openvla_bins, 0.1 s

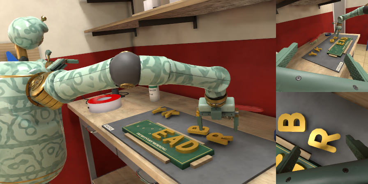R 286 126 824, 24 80 55, 93 -3 -36, 107. L -370 -136 1253, 91 6 -41, -36 60 -71, 110. Base. Camera 420, -12 -97 -23

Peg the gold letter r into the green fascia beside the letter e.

129 131 130 128 126 128 247 128 128 128 128 128 128 255 128 128 128
